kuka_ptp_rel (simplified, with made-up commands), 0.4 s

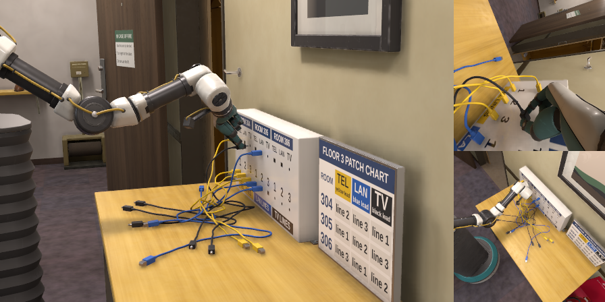R joints 47 16 64 48 -76 -97, 682 -293 172, 59 -12 -80, 20 98 0, 3, tips 17 34 124, 16 60 125, 7 45 62, -10 43 55, -22 42 51. Torso joints 444. Base. Camera -211 -1814 496, 48 86 -19, 87 -49 -2

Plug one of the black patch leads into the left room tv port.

PTP_REL {A1 1.99, A2 -0.20, A3 -3.40, A4 -0.08, A5 0.51, A6 -1.51}
GRIP(0.0)
